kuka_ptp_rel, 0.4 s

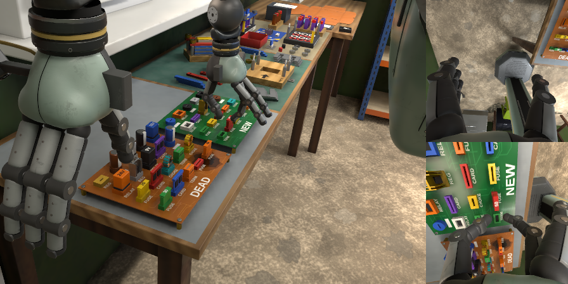R joints 102 53 -121 116 -70 3 -27, 421 -282 51, -11 1 -99, -99 3 11, 19, tips 0 -19 144, 23 96 134, 0 19 146, -23 96 134. L joints 135 55 -125 133 -76 20 -107, 399 268 216, 0 0 -100, 0 -100 0, 126, tips 0 76 145, 23 -74 147, 0 -74 147, -23 -74 147. Torso joints 658. Base. Camera 179 535 471, 27 -82 -51, -93 -36 8

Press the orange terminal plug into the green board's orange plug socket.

R: PTP_REL {A1 -2.11, A2 -11.91, A3 4.40, A4 2.44, A5 1.00, A6 -2.24, A7 14.27}
R: GRIP(20.4)
R: SET_index({index_x 0.0, index_y 1.6, index_z -1.8})
R: SET_ring({ring_x 0.0, ring_y 1.6, ring_z -1.8})
L: PTP_REL {A1 0.26, A2 -0.04, A3 0.16, A4 0.07, A5 -0.16, A6 0.32, A7 0.10}
SET_torso({t1 -1.8})
